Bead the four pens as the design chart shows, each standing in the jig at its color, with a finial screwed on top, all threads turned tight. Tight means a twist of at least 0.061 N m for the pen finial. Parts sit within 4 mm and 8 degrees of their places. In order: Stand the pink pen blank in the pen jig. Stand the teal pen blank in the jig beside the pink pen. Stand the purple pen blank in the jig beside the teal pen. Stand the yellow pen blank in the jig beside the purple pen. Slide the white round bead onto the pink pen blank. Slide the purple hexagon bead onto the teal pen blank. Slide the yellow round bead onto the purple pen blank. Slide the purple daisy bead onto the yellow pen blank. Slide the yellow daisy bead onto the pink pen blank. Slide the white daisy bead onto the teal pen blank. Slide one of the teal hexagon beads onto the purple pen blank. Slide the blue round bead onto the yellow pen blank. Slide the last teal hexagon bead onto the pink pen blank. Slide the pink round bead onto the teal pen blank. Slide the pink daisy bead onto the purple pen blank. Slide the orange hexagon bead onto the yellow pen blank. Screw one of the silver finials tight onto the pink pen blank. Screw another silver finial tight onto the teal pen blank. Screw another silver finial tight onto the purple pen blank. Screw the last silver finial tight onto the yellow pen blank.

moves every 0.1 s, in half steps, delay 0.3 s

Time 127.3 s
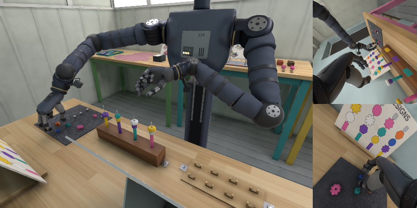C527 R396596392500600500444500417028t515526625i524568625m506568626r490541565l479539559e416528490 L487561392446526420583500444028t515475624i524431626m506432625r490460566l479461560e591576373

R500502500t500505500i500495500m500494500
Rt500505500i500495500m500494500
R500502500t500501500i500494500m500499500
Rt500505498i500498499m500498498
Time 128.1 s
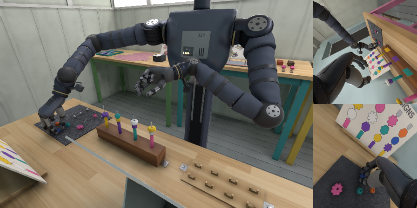C527 R397599392499600500444500417010t515533625i524558626m506557626r490541565l479539559e416529490 L487561392446526420583500444028t515475624i524431626m506432625r490460566l479461560e591576373

R504456499r500500497
R523440498l500500498
R545430494i499495498r500500497l500500498
R567430490
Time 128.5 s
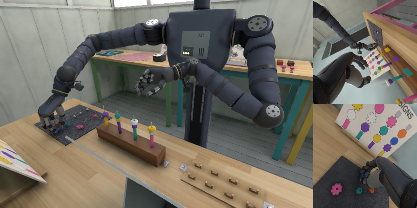C527 R396596392499600500444500417008t515535624i524559625m507557625r490541562l479540556e416528490 L487561392446526420583500444028t515475624i524431626m506432625r490460566l479461560e591576373

R582436486r500501497l500501498
R585440484
R588442484
R589442486r499501499l500501498
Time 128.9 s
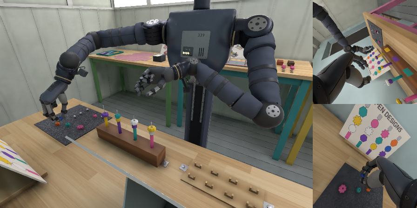C527 R406582390499600500444499417008t515535624i524558625m507557625r491541559l479540554e415525491 L487561392446526420583500444028t515475624i524431626m506432625r490460566l479461560e591576373

R589446486
R588456484e497488450
R586468486
R575482487
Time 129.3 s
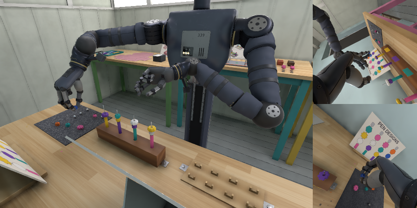C527 R425569387499600500444499417008t515535624i524558625m507557625r490542557l478541552e415524485 L487561392446526420583500444028t515475624i524431626m506432625r490460566l479461560e591576373

R562494489
R545502494
R529504496
R513502498
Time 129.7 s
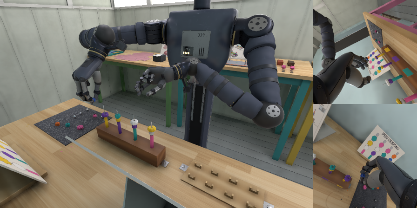C527 R444562385499600500444499417008t515535624i524558625m507557625r490542556l478542551e415522474 L487561392446526420583500444028t515475624i524431626m506432625r490460566l479461560e591576373

R504500499
hold
hold
R498506501
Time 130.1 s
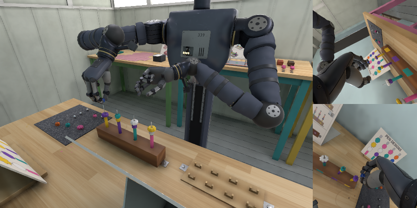C527 R451562383499600500444500417008t515535624i524558625m507557625r490542556l478542551e416523468 L487561392446526420583500444028t515475624i524431626m506432625r490460566l479461560e591576373

R497512502
R498512501
R500510500
R500510500
R500510500
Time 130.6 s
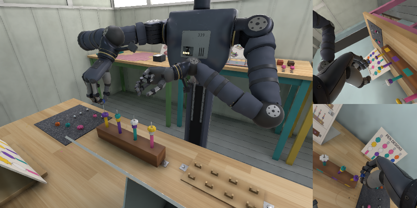C527 R451563384499600500444500417008t515535624i524558625m507557625r490542556l478542551e416523469 L487561392446526420583500444028t515475624i524431626m506432625r490460566l479461560e591576373

R500510500
R500512500
R500514500
R500516500
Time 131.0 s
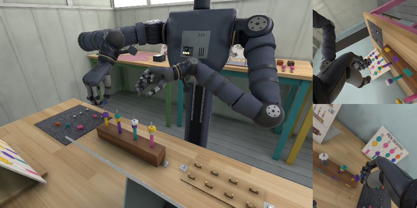C527 R451565384500600500444500417008t515535624i524558625m507557625r490542556l478542551e416524469 L487561392446526420583500444028t515475624i524431626m506432625r490460566l479461560e591576373

R500518500
R500520500
R501518502
R500512500
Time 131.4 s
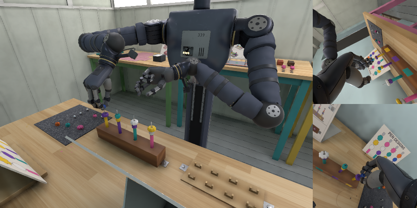C527 R451569384500600500444500417008t515535624i524558625m507557625r490542556l478542551e416525469 L487561392446526420583500444028t515475624i524431626m506432625r490460566l479461560e591576373

hold
hold
hold
Rt501505498i499497499m500498499
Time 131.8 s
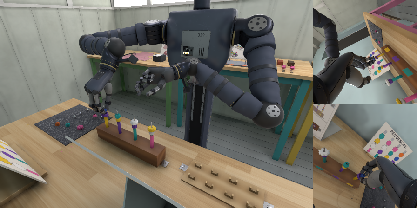C527 R450572384499600500444500417008t515535624i524558625m507557625r490542556l478542551e416527470 L487561392446526420583500444028t515475624i524431626m506432625r490460566l479461560e591576373

Rt500501500i500499500m500499500
R500502500t500499500i500502500m500502500
R500498500t500498500i500503500m500503500
R501482502t500497500i500504500m500504500
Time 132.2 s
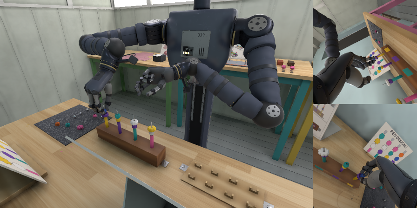C527 R450572384499600500444500417008t515535624i524558625m507557625r490542556l478542551e416527470 L487561392446526420583500444028t515475624i524431626m506432625r490460566l479461560e591576373

R498464501t500493500i500508500m500509500r500500502l500499501
R485450506t500491500i500509500m500511500r500499504l501498505
R465446513r500499503l500499504
R439472523r500499506l501498504
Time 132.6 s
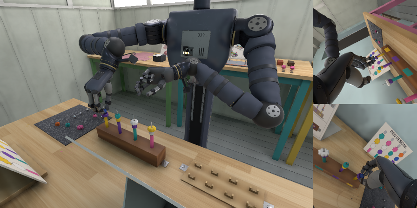C527 R450571384500600500444500417014t515532625i524561625m507560625r490542556l478542551e416527470 L487561392446526420583500444028t515475624i524431626m506432625r490460566l479461560e591576373

R421508531r500499505l500499504
R417534532m499500500r500499505l501499504
R418546531r500500502l500500502
R423552530r500500501l500500501
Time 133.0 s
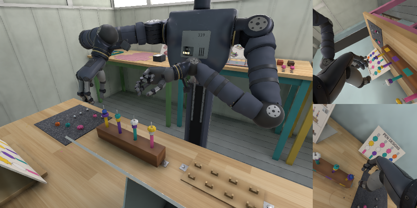C527 R443562386499600500444500417032t515524625i524570625m507571625r490541561l478540555e415522476 L487561392446526420583500444028t515475624i524431626m506432625r490460566l479461560e591576373

R424554529l500500501
R423554530
R424554529
R433554527
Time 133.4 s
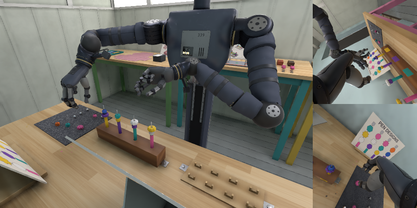C527 R424571393500600500444500417033t515523625i524570625m506571626r490540566l478539559e415523492 L487561392446526420583500444028t515475624i524431626m506432625r490460566l479461560e591576373

R442552523
R459548515500500500500
R476544511
R491536504
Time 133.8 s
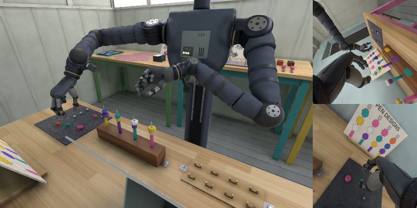C527 R410582399500600500444500417033t515523625i524570625m506571626r490540566l478539560e417523500 L487561392446526420583500444028t515475624i524431626m506432625r490460566l479461560e591576373

R497524500
R500512500
hold
hold
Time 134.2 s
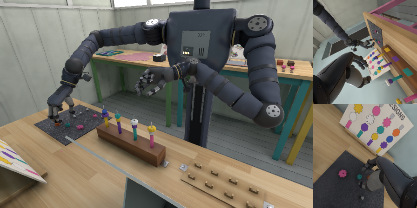C527 R402593402500600500444500417033t515523625i524570625m506571626r490540566l478539560e417525500 L487561392446526420583500444028t515475624i524431626m506432625r490460566l479461560e591576373

hold
R500512500t500506500i500495500m500495500
R502524499
R502522499t500506500i500495500m500495500
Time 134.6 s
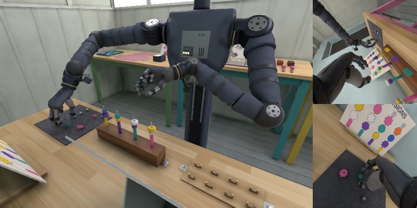C527 R402595402500600500444500417033t515523625i524570625m506571626r490540566l478539560e417525500 L487561392446526420583500444028t515475624i524431626m506432625r490460566l479461560e591576373

R500514500t500505500i500494500m500494500
R500506500t500505500i500495500m500495500
Rt500505500i500494500m500494500
Rt500506500i500494500m500494500
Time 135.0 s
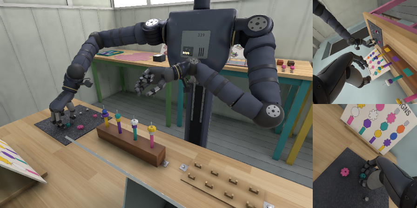C527 R402599402500600500444500417022t515529625i524566625m506566626r490540566l478539560e417526499 L487561392446526420583500444028t515475624i524431626m506432625r490460566l479461560e591576373

Rt500506500i500494500m500494500
Rt500502499m500500499
Rt501508497i499498499m500497498
R500500500t501513496i498497498m500495497r500500497l501501498
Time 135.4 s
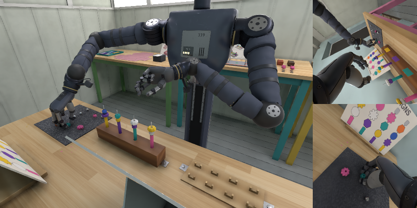C527 R402599402500600500444500417012t515532626i524558626m506559626r490540566l478539560e417527499 L487561392446526420583500444028t515475624i524431626m506432625r490460566l479461560e591576373

R500494500t501514496i498496498m500494498
R500476500t501511497r500500497l501501497
R503460498t500508498i499496499m500495498r500500497
R517444492l500500498
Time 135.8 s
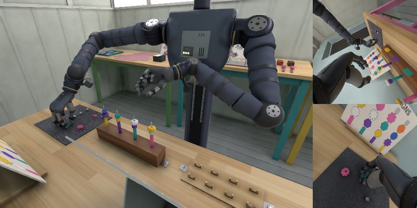C527 R402599402500600500444500417010t515533625i524558626m506559626r490540564l479539558e417527499 L487561392446526420583500444028t515475624i524431626m506432625r490460566l479461560e591576373

R532434483r500500497l500500498
R550432473l500500498e494484482
R565436467e493490470
R571440462t501510497r500501498l500501498
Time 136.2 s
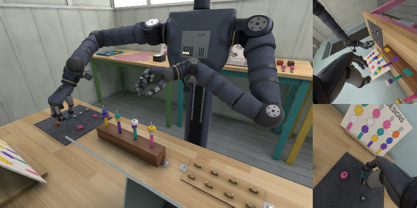C527 R404589400500600500444500417010t515533625i523558626m506559626r490540561l479540556e417525500 L487561392446526420583500444028t515475624i524431626m506432625r490460566l479461560e591576373

R573444464t501511497m500494497
R571444462i499495498r500501498l500501498
R573446461t501512496r500501498
R577452460
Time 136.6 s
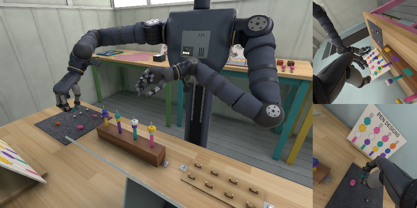C527 R418575393500600500444500417010t515533625i523558626m506559626r490541558l478541553e416523494 L487561392446526420583500444028t515475624i524431626m506432625r490460566l479461560e591576373

R581460458r500501499l500501499
R585476457m499493497r499502499e506494414
R588488454
R588496454t500508498i500496499m499495498
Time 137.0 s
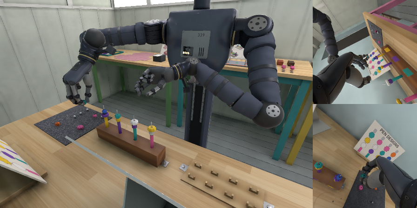C527 R435564385500600500444500417010t515534625i523557626m507559626r490542556l478541552e415523481 L487561392446526420583500444028t515475624i524431626m506432625r490460566l479461560e591576373

R588500454r500500501
R588502454l501499501
R588502454i499497499r500499501
R590502453
